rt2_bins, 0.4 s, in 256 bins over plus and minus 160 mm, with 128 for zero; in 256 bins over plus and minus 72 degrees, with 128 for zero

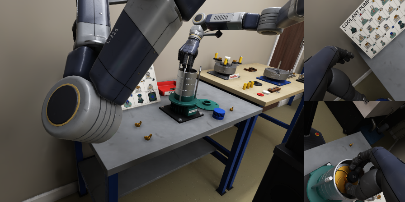R 523 -128 239, 1 1 -100, -59 81 0, 29, tips 15 25 124, 24 69 125, 7 69 125, -10 40 66, -22 39 59. L 383 329 336, 0 0 -100, -100 0 0, 96, tips 15 12 123, 21 -106 124, 4 -106 125, -13 -107 122, -28 -104 102. Base. Camera -222 424 491, 81 -40 -43, -41 -91 8

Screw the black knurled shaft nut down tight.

0 128 129 129 128 128 159 179 128 128 128 128 128 128 128 128 128 128 128 128 128 128 128 128 129 128 128 128 128 0 128 128 128 128 128 128 128 128 128 128 128 128 128 128 128 128 128 128
